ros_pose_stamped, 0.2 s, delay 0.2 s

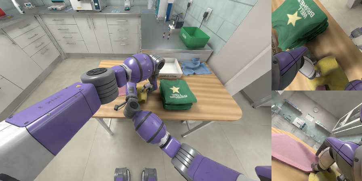R 567 41 833, 66 2 -75, 75 2 66, 17, tips 15 25 125, 15 69 125, 6 44 74, -10 40 66. L 530 -55 828, -3 64 -77, -4 77 64, 6, tips 15 -32 124, 16 -62 125, 6 -44 70, -10 -41 62. Base. Head 0 52. Camera 161 0 1308, 62 0 -78, 0 -100 0
right_pose: {position: {x: 0.5666, y: 0.0406, z: 0.8332}, orientation: {x: 0.650, y: 0.671, z: 0.254, w: 0.249}}
right_gripper: {position: 0.0166}
right_thumb: {thumb_x: 0.0151, thumb_y: 0.0246, thumb_z: 0.1245}
right_index: {index_x: 0.0151, index_y: 0.0685, index_z: 0.1250}
right_middle: {middle_x: 0.0064, middle_y: 0.0439, middle_z: 0.0745}
right_ring: {ring_x: -0.0098, ring_y: 0.0400, ring_z: 0.0657}
left_pose: {position: {x: 0.5298, y: -0.0552, z: 0.8284}, orientation: {x: 0.025, y: -0.940, z: -0.341, w: 0.008}}
left_gripper: {position: 0.0063}
left_thumb: {thumb_x: 0.0152, thumb_y: -0.0317, thumb_z: 0.1244}
left_index: {index_x: 0.0156, index_y: -0.0619, index_z: 0.1253}
left_middle: {middle_x: 0.0063, middle_y: -0.0440, middle_z: 0.0703}
left_ring: {ring_x: -0.0098, ring_y: -0.0408, ring_z: 0.0622}
base: {forward: 0.0000, left: 0.0000, turn_left: 0.000}
head: {pan: -0.002, tilt: 0.902}

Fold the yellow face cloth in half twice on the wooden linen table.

right_pose: {position: {x: 0.5669, y: 0.0403, z: 0.8325}, orientation: {x: 0.650, y: 0.671, z: 0.254, w: 0.249}}
right_gripper: {position: 0.0204}
right_thumb: {thumb_x: 0.0135, thumb_y: 0.0214, thumb_z: 0.1249}
right_index: {index_x: 0.0149, index_y: 0.0683, index_z: 0.1249}
right_middle: {middle_x: 0.0063, middle_y: 0.0438, middle_z: 0.0745}
right_ring: {ring_x: -0.0098, ring_y: 0.0399, ring_z: 0.0658}
left_pose: {position: {x: 0.5296, y: -0.0511, z: 0.8321}, orientation: {x: 0.025, y: -0.940, z: -0.340, w: 0.008}}
left_gripper: {position: 0.0150}
left_thumb: {thumb_x: 0.0151, thumb_y: -0.0272, thumb_z: 0.1246}
left_index: {index_x: 0.0152, index_y: -0.0666, index_z: 0.1256}
left_middle: {middle_x: 0.0063, middle_y: -0.0440, middle_z: 0.0723}
left_ring: {ring_x: -0.0098, ring_y: -0.0397, ring_z: 0.0658}
base: {forward: -0.0001, left: -0.0002, turn_left: 0.000}
